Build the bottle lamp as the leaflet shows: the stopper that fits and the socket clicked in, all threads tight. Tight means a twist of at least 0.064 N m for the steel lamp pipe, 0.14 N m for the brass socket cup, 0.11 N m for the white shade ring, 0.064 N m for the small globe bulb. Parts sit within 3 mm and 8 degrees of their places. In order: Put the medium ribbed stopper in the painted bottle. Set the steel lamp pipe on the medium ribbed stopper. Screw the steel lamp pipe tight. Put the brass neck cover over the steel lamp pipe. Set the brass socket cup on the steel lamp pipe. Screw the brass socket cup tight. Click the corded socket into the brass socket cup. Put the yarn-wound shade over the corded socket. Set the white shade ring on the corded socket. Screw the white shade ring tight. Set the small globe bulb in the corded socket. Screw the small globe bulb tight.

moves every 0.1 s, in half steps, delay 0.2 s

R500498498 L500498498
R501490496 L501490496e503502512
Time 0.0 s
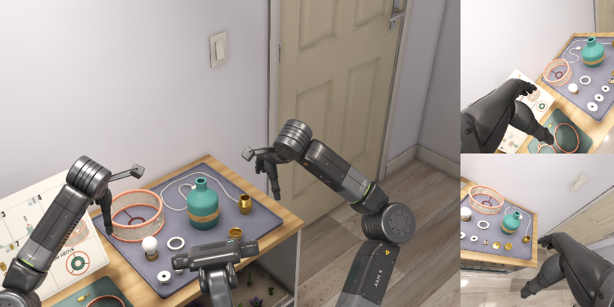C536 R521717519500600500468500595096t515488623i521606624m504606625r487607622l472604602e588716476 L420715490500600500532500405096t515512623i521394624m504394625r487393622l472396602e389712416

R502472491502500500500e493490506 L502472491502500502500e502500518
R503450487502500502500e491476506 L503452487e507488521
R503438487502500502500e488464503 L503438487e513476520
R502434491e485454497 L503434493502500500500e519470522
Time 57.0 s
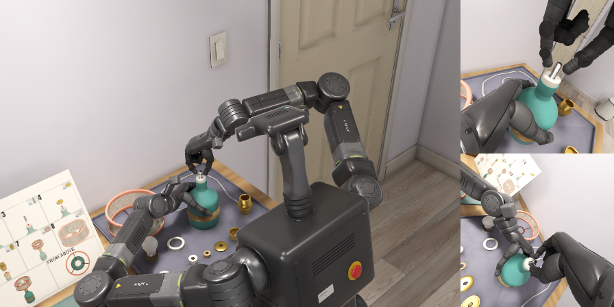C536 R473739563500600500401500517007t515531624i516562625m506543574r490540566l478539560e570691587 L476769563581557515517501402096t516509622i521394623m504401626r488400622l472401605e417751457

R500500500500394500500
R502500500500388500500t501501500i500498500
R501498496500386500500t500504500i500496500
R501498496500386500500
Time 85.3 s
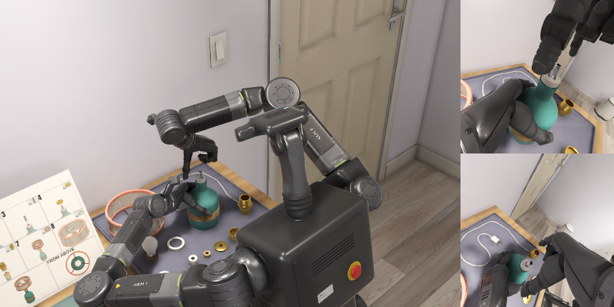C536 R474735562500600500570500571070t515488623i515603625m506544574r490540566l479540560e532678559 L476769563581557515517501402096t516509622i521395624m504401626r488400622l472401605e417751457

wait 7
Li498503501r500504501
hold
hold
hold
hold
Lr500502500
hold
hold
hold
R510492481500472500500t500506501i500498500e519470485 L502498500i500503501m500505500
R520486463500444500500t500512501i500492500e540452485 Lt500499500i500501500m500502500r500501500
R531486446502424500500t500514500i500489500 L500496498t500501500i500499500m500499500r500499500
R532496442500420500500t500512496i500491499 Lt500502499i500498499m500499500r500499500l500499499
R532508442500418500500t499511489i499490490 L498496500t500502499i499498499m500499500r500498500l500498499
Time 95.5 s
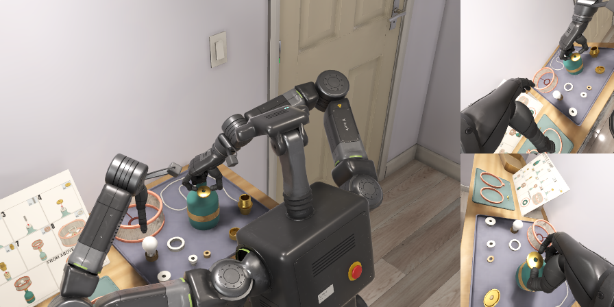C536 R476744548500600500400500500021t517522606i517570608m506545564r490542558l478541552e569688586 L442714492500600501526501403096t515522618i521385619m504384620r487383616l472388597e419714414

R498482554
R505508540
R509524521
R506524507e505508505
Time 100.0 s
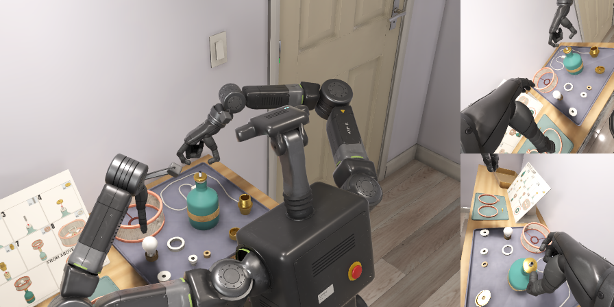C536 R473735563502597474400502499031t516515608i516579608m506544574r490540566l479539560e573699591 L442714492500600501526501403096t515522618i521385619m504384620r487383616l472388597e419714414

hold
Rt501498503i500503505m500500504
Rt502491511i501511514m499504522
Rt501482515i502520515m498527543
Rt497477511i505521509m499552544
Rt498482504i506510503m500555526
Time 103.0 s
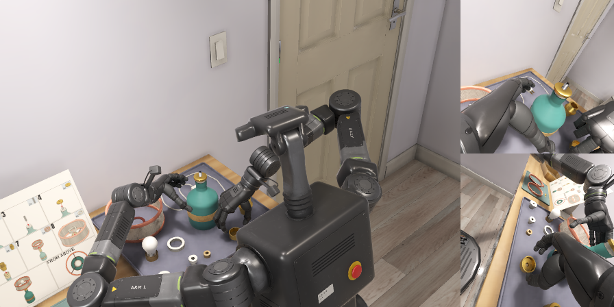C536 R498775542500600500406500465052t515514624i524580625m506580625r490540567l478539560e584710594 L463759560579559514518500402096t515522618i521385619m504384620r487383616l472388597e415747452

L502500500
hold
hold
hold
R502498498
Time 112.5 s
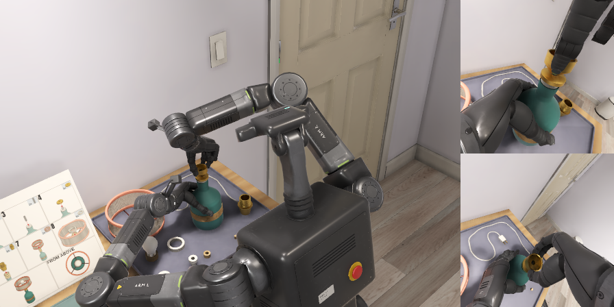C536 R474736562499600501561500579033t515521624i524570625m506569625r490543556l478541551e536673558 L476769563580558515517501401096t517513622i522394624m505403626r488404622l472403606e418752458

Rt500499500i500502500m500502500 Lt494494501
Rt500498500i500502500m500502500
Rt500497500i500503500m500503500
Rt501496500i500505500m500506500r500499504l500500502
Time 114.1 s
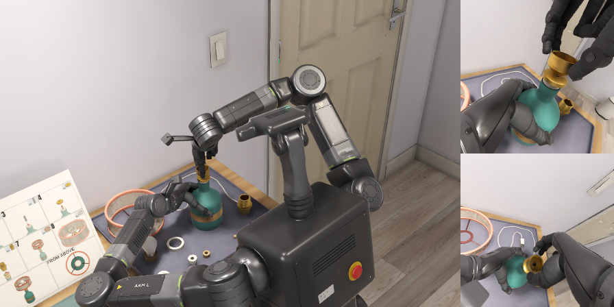C536 R474736562501600500476500597046t514516624i524577625m506578625r490541566l479540559e549675569 L476769563580558515517501401096t515513622i523394624m504403626r488403622l472403606e418752457

R502498500498382502500e579562562 Lt498495501i498508502r501502500
R502500502498382502500
R502498502500388502500
R500500500500394500500
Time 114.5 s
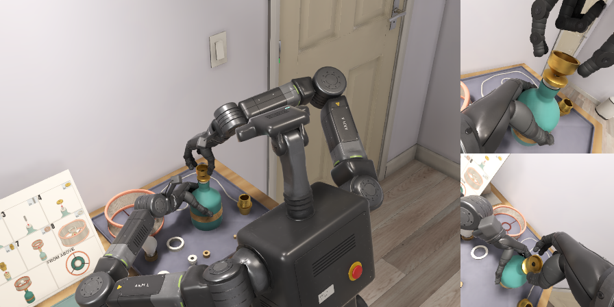C536 R474736562501600500414501550046t514516624i524577625m506578625r490541566l479540559e565684583 L476769563580558515517501401096t516513622i523394624m504403626r488403622l472403606e418752457

R500498500500394500500e490606539
R500500500500390500500e464616533
R503502503498386500500
R502500500500384500500t501501500i499499500m501499500
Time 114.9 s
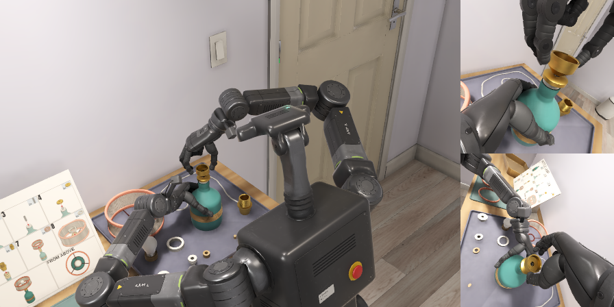C536 R474736562500600501402500479046t515516624i524577625m506578625r490541566l479540559e571700591 L476769563580558515517502401096t516513622i523394624m504403626r488404622l472403606e418752457

R502498498500382500500t500505500i499495500m501495500
R501498496500380500500t500505500m500495500
R502500498500416500500t500505500i500495500m500495500
Rt500504500i500495500m500495500
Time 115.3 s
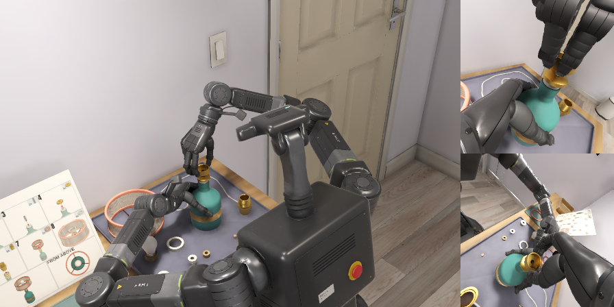C536 R475736562500600500445500416041t515519624i523574625m507575625r490541566l479540559e558715592 L476769563580558515517502401096t516513622i523394624m504403626r488404622l472403606e418752457

R502498502502498500500t500499500i500499500m500495500e498492498
R502498500500510500500m500495500e507492503
R502500502500540500500t500506499i500497499m500498499r500500499e536492513
R502500502502580500500t501513498i500493499m500495498r500500497l500500498
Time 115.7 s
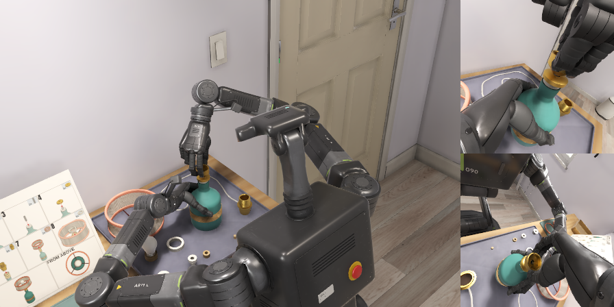C536 R475736562500600500468500405036t515520625i523572626m506570626r490541566l479540559e549716590 L476769563580558515517502401096t516513622i523394624m504403626r488404622l472403606e418752457

R503498503502608500500t502519496i499491498m499493497
R504498501500618500500i499491498m499491497r500500497l501500497
R502498502498616502500t503517496i499490498r500500497e568452503
R502498500500612502500l501501498
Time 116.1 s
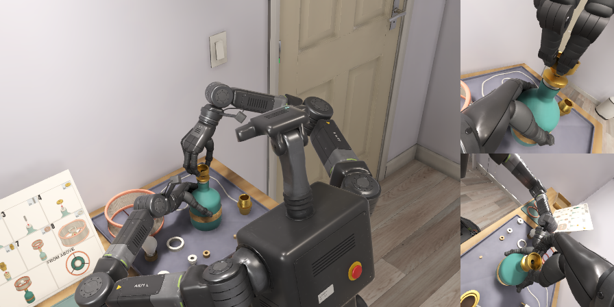C536 R474736562501600501425501434033t514523624i524571625m506569625r490541564l478540557e560714593 L476769562580558515517501401096t516513622i523394624m504403626r488404622l472403606e418752457

R502498500500608502500r500500497l500500498
R502498498500608500500
R500498498498612500500i498490498r500500497l500500498e473432471
R500498498500616500500t503515497i498491498m500493498l500501498
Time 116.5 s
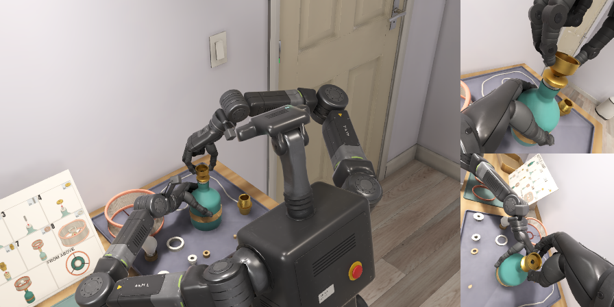C536 R475737562501600500400501504032t514523624i524570625m506569625r490541560l479540555e570704592 L476769563580558515517502401096t516513622i523394624m504403626r488404622l472403606e418752457

R500498498500616500500t504518496i498490498r500501497l500501498
R500498498500620500500l500501498e418436445
R500500498500620500500
R499500496502620500500r499501499l500501499e409452432
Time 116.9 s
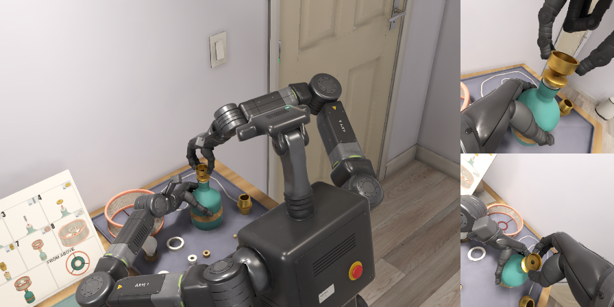C536 R475736563500600499439501579032t514522624i524570626m506568625r491541557l478541552e559688583 L476769563580558515517502401096t516513622i523394624m504403626r489404622l472403606e418752457

R499500496502618498500e411454424
R500500498500620498500e421448411
R502502498500618498500e426454408
R502502498500620498500e429480422
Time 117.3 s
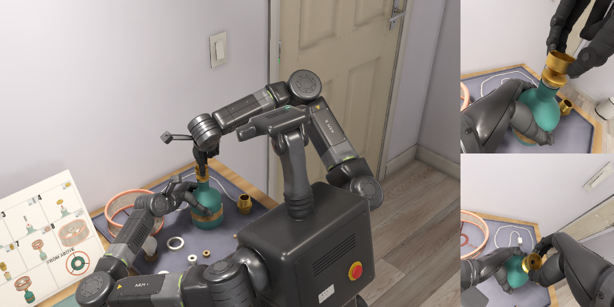C536 R475736562500600500503500600032t514522624i524570626m506568625r490542556l478542551e547681574 L476769563580558515517501401096t516513622i523394624m505403626r489404622l472403606e418752458

R499500496500598498500t502510498i499494499m500496499e439512458
Rt500501500i500499500m500499500
R502502500t500499500i500501500m500501500 Lm501503500r499502500
R504502499t500499500i500502500m500502500
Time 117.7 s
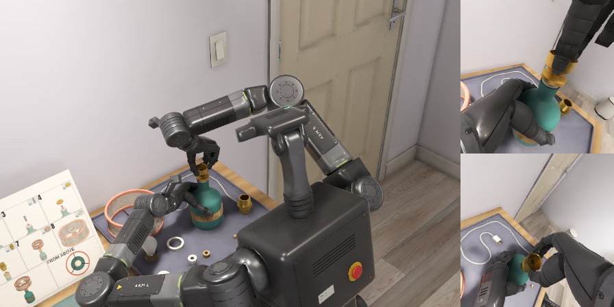C536 R475736562500600501568499574033t513522624i524570626m506568625r490542556l478542551e534676559 L476769563580558514517501401096t517513622i523394624m504404626r489404622l472403606e418752458

Rt501499500i500503500m500503500
Rt501498500i500503500m500503500
Rt501495500i500505500m500507500r500499502l500499501
Rt501496500r500498506l501498505
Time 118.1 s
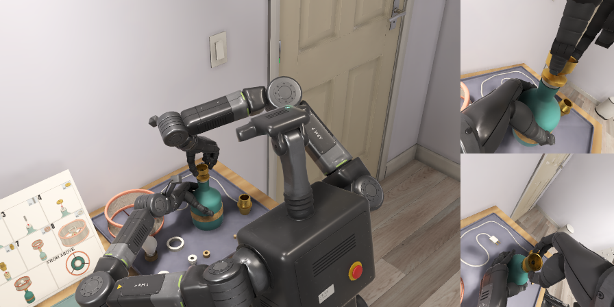C536 R475736562500600500569500572038t513519624i524573626m506571625r490542556l478542551e533678560 L477769563580558515517501401096t517513622i523394624m505404626r488404622l472403606e418752457

Rt501498500m501504500r500499506l500499504
R502498500500490500500t501500500l501498504 Lt495494501
R502498500500450500500r500500502l501498503e531474499
R502498502498410502500r500500502l501499503
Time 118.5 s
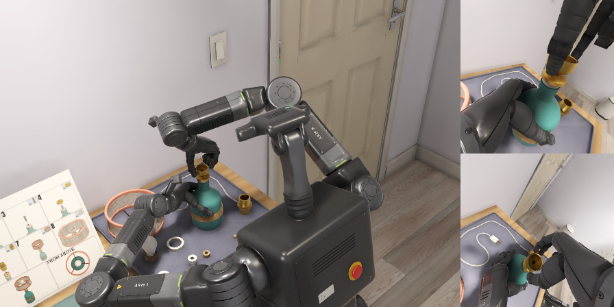C536 R475737562500600500569500573047t514516624i524577626m506577625r490540562l478540555e532678560 L477769563580558515517501401096t517513622i523394624m505404626r488404622l472403606e418752457

R504498501498386500500r500500502
R504498501500384500500r500500502
R502498500500382502500r500500502l500500502
R500498500500382502500e589524568
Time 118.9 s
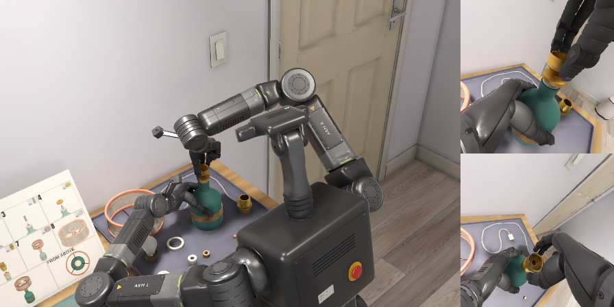C536 R475737562500600499516501599047t515516624i524577626m507577625r490540564l479539558e542674563 L477769563580558515517501401096t517513622i523394624m505403626r488404622l472403606e418752457

R500498500500382502500l500500501
R502498500500382500500
R502498500500382500500e582564564
R502498502500384500500
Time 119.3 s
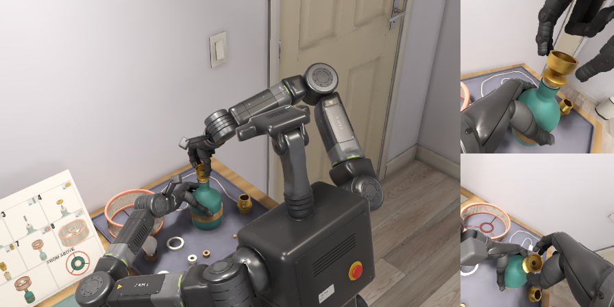C536 R475736562500600500432500573047t515516624i524577626m507577625r490540566l479539560e563681580 L477769563580558515517501401096t517513622i523394624m505403626r488404622l472403606e418752457

R500498500500388502500
R500498500498394500500
R500500500498394500500e493608541
R500500500498392500500e462616533
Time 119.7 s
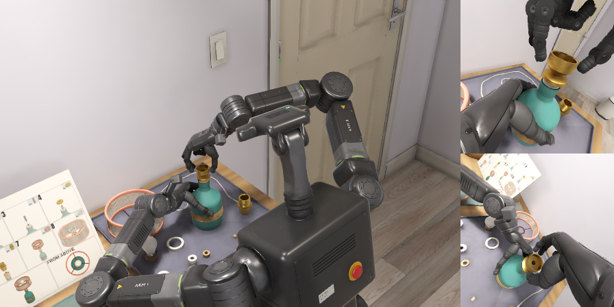C536 R475736562500600501401500515047t515516624i524577626m507577625r490540566l479539560e571691587 L477769563580558515517501401096t517513622i523394624m505403626r488404622l472403606e418752457

R500502502500386500500
R500500500500382500500t500501500i500498500m500499500
R500498498500380502500t500505500i500494500m500495500
R499500496500380502500e405520476
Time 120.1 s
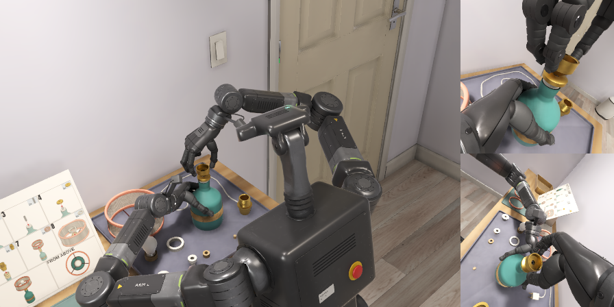C536 R475737562501600500417500445047t515516624i524577626m507577625r490540566l479539560e567710593 L477769563580558515517501401096t517513622i523394624m505403626r488404622l472403606e418752457

R499500496500416502500t500505500i500494500m500495500
R502498498t500504500i500494500m500495500
R502498500502498500500t500499500i500496500m500495500
R502498500502510500500t500501500m500499500
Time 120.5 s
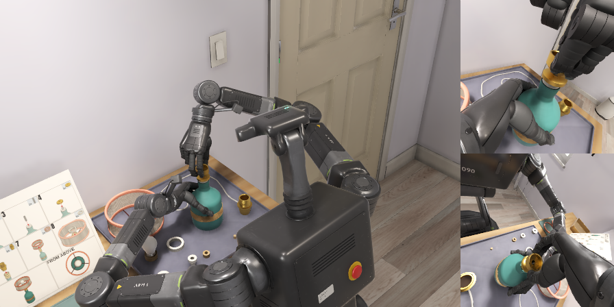C536 R475737562500600499469499405037t515520625i524571626m507572625r490540566l479539560e551716590 L476769563580558515517501401096t517513622i523394624m505403626r488404622l472403606e418752457

R500498500502540500500t501509499i499495499m500498499r500500499l500500499
R500498502500578500500t501517497i499493498m499495498r500500497l501500497
R502498502500608500500t502520495i499490497m499493497e584478520
R502498502500618500500t502518496m500492497r500500497l501501497
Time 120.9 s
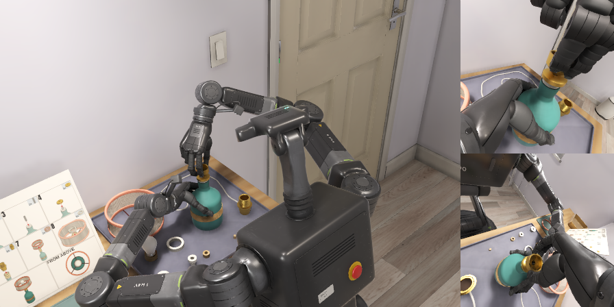C536 R475736562500600500454500411035t515520625i524569626m507571625r490540565l478539559e552715591 L476769563580558515517501401096t517513622i523394624m505403626r488404622l472403606e418752457

R502498500500616500500t502518496i498488497m500490497r500500497l501501497
R500498498498610502500e548442493
R500498498498608502500r500500497l500500498
R500498500498608500500
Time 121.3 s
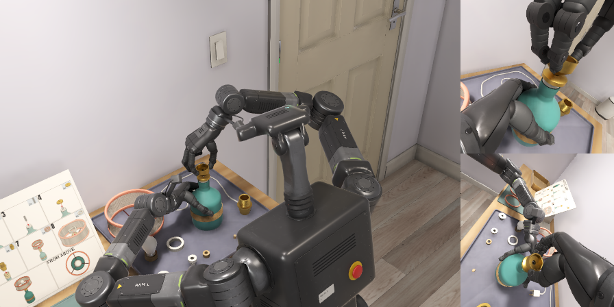C536 R475737562501600500405501468033t515522624i525569626m506570625r490540561l479540555e567710593 L477769563580558515517501401096t516513622i523394624m505403626r488404622l472403606e418752457

R502498500500610500500t502513497i499491498m500493498r500501497l500500498
R500498500500612500500t502515497l500501498
R500498500500616500500t502513497r500501498e437430455
R502498500498618500500r500501498l500501499
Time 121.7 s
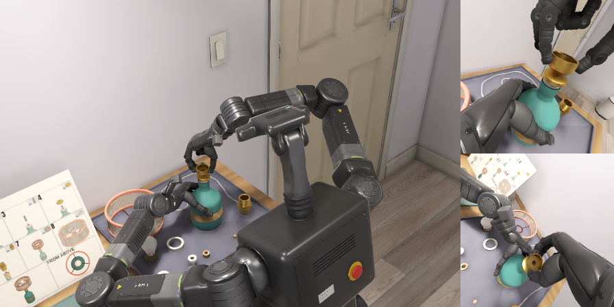C536 R475737562500600500408500539033t515521624i525569626m506570625r490541558l479540553e569697590 L476769563580558515517501401096t516513622i523394624m505403626r488404622l472403606e418752457

R502498500500618500500l500501499
R502498500500618500500i498492498r500501499e410456436
R502498500500618498500r499501499e415450423
R504498499500618498500e424452419
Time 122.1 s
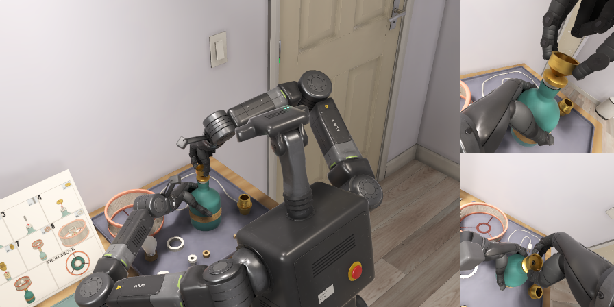C536 R475737562500600499463501593033t515521624i525569626m507570625r490542556l478541551e555686581 L476769563580558515517501401096t515513622i523394624m505403626r488404622l472403606e418752457

R506498499500618500500e429458413
R506498501502616500500t500516497i498491498e434476423 Lt499495501i497509503m499504500r501503500
R504498499500598500500t500510499i499494499m500496499
R504498499500554500500t500502500i500499500m500499500e466516485
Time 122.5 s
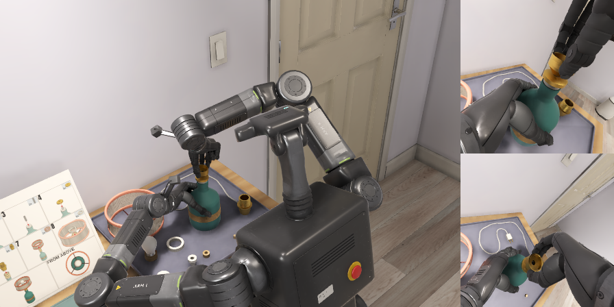C536 R475737562500600500542500591034t516521624i524569626m507569625r490543556l478541551e540677565 L475769563580558515517502402096t514513622i523394624m505403626r488403622l472403606e418752457

Rt500499500i500501500m500501500
Rt500499500i500502500m500502500
Rt499499500i500502500m500503500
Rt499498500i500503500m500503500
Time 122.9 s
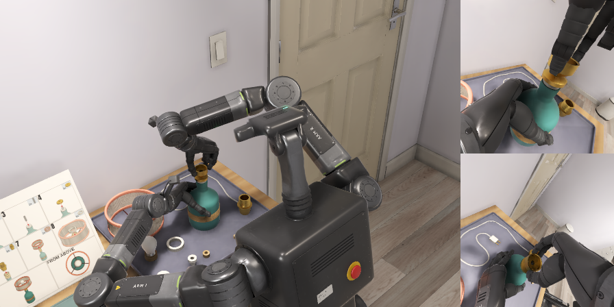C536 R475737562500600500570500572037t517518625i524570626m507570625r489543556l478541551e533677559 L475769563580558515517502402096t514512622i522395625m504403626r488403621l472403606e418752457

Rt499496500i500507500m500506500r500499502l500499501 Lt501495501i498507502
Rt499496499r500499503l500499503
Rt499499499i499504499r500498507l501497504
Rt500502500l501499505
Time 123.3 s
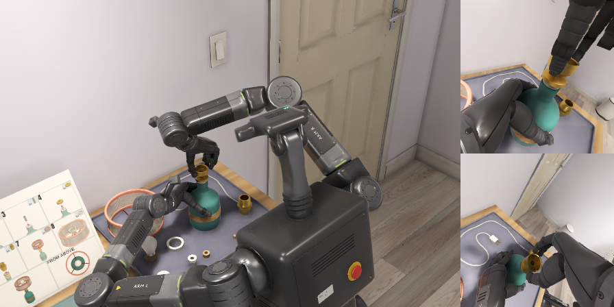C536 R475737562500600500569500572045t516515625i524576626m507575625r490542557l478541552e533677559 L475769563580558515517502402096t515512622i522395625m504403626r488403621l472403606e418752457

R503500503t500502500r500500504
Rr500501503l500500503
Ri500499500r500500502
Rr500500502l500500502
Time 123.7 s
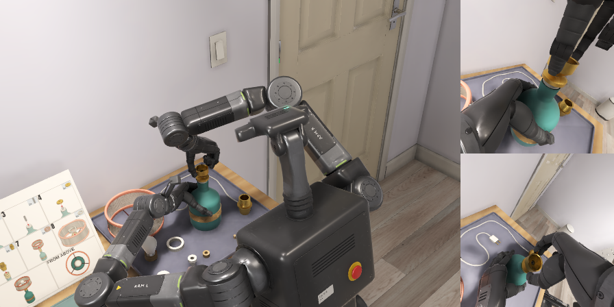C536 R475737562500600500569500572047t515516624i524578625m507577625r490541563l478539557e533677560 L476769563580558515517502402096t517512622i521395625m504403626r488404621l472403606e418752457

Lt497495501i499507502m501504500r500502501
R502498500500496500500r500500501l501500501
R502498500500464500500e521476493
R502498502500420500500
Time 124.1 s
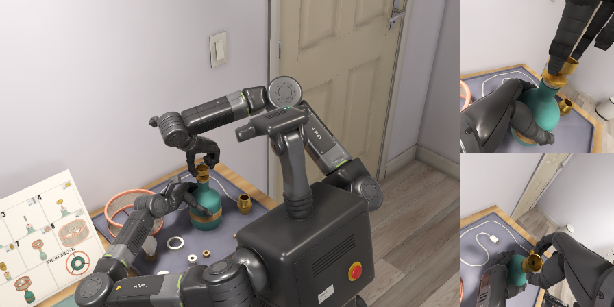C536 R475737562500600500569500573046t515516624i524577625m507577625r490541566l478539559e533677560 L476769562580558515517502402096t517512622i522396625m505403626r488404622l472403606e418752457

R504496501500392502500
R504498501500382502500
R502496502500382502500
R502498500500382500500
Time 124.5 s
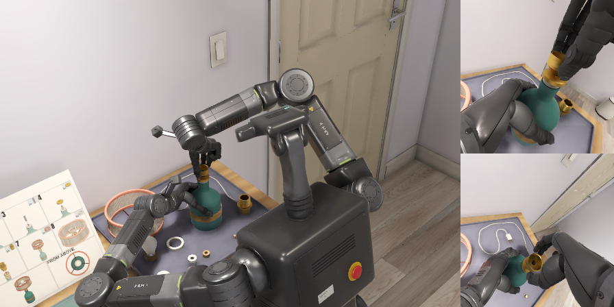C536 R475737562500600500522500598046t515516624i524577625m507577625r490541566l479539560e541673562 L476769562580558515517502402096t516512622i522396625m505403626r488403622l472403606e418752457

R502498500500384500500e589534566
R502498500500382500500
R502498500500382500500e584558563
R502498502500382502500
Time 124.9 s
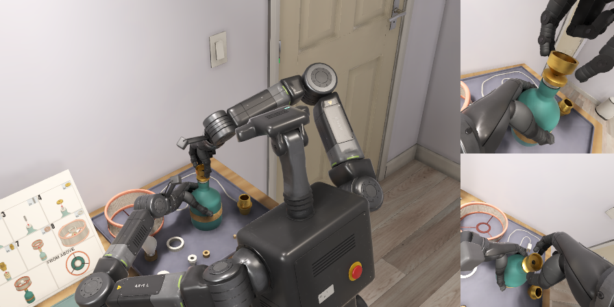C536 R475737562500600500445500583046t515516624i524577625m507577625r490541566l479539560e557677575 L476769563580558515517502402096t517512622i522396625m505403626r488403622l472403606e418752457

R500498502500386502500
R500498502498394500500
R500498500500394500500e501594541 Lt496495501i499506502
R500498500500390500500e473614537
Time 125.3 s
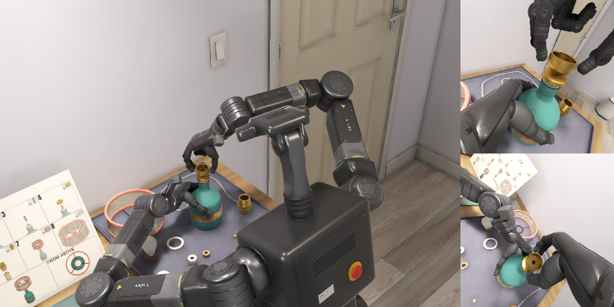C536 R475737562500600500402500521046t515516624i524577625m507577625r490541566l479539560e571690587 L476769563580558515517502402096t517512622i522396625m505403626r488403622l472403606e418752457

R500500502500388500500
R500498500500384500500
R502502498500382502500t500505500i500496500m499495500
R502500498500382502500
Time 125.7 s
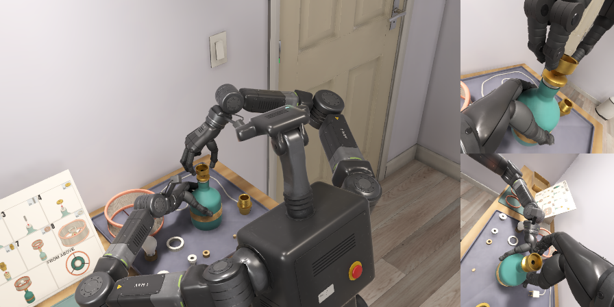C536 R475736563501600500414500449046t515516624i524577625m507577625r490541566l479539560e568709593 L476769563580558515517502402096t515512622i523394624m505403626r488403622l472403606e418752457

R502498498500402500500i500496500m500495500
R500498498t500504500i500496500m500495500
R502498500500488500500i500496500m500495500
R502498502500508500500t500499500i500496500m500499500
